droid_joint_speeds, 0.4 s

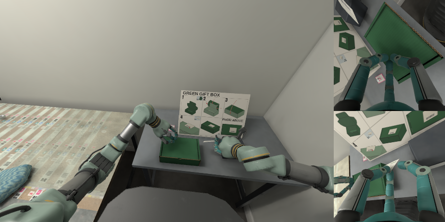R joints 54 58 -80 134 40 -79 -107, 493 -212 153, 72 18 -67, -52 -49 -70, 12, tips 0 -6 146, 26 15 147, -4 4 145. L joints 40 14 -32 93 99 -114 63, 513 13 118, 3 -58 -81, -94 26 -22, 6, tips 0 11 147, 10 -6 146, -10 -5 146. Torso joints 417. Base. Head 6 41. Camera 110 7 680, 75 8 -66, 10 -99 0

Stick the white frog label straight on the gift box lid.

[-0.25, -0.44, 0.04, -0.08, -0.42, 0.04, 0.29, 0.94, 0.000, 0.000, 0.000, 0.000, 0.000, 0.000, 0.000, 0.000, 0.000, 0.00, 0.00, 0.00, 0.00, 0.00, 0.00, 0.00, 0.95, 0.000, 0.000, 0.000, 0.000, 0.000, 0.000, 0.000, 0.000, 0.000, 0.000, 0.000, 0.000, 0.000, 0.00, 0.00]
